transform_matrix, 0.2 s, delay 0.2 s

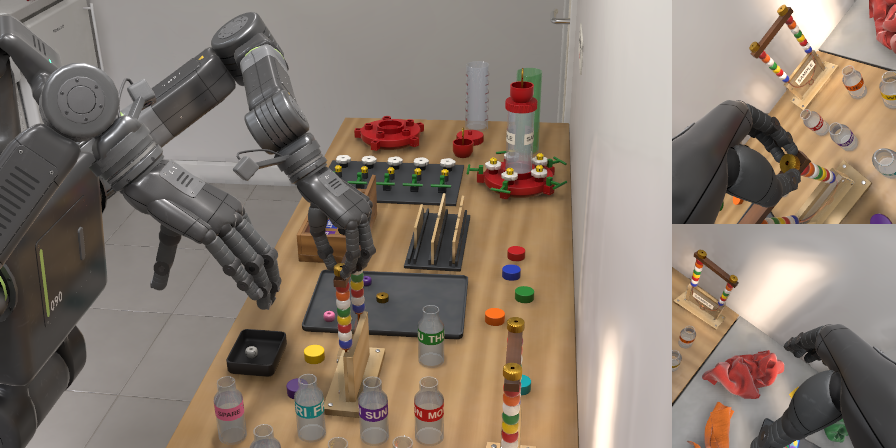R 437 -303 432, 0 0 -100, 100 0 0, 96, tips 15 -12 123, 21 106 124, 4 106 125, -13 107 122, -28 104 102. L 486 66 246, 0 1 -100, -93 37 0, 13, tips 15 -32 124, 24 -60 125, 6 -61 125, -10 -42 56, -22 -42 51. Base. Camera 745 -1080 914, -20 87 -46, 98 20 -5
right matrix: 0.000 1.000 -0.001 0.437 1.000 0.000 0.000 -0.303 0.000 -0.001 -1.000 0.432; gripper: 0.096; thumb: 0.015 -0.012 0.123; index: 0.021 0.106 0.124; middle: 0.004 0.106 0.125; ring: -0.013 0.107 0.122; little: -0.028 0.104 0.102
left matrix: -0.369 -0.929 -0.002 0.486 -0.929 0.369 0.008 0.066 -0.007 0.005 -1.000 0.246; gripper: 0.013; thumb: 0.015 -0.032 0.124; index: 0.024 -0.060 0.125; middle: 0.006 -0.061 0.125; ring: -0.010 -0.042 0.056; little: -0.022 -0.042 0.051
base: 0.000 0.000 0.000

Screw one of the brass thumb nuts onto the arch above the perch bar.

right matrix: 0.000 1.000 -0.001 0.436 1.000 0.000 -0.002 -0.303 -0.002 -0.001 -1.000 0.432
left matrix: -0.898 -0.439 -0.002 0.487 -0.439 0.898 0.004 0.067 0.000 0.004 -1.000 0.246; gripper: 0.000; thumb: 0.015 -0.047 0.119; index: 0.023 -0.052 0.122; middle: 0.006 -0.053 0.122; little: -0.022 -0.041 0.051
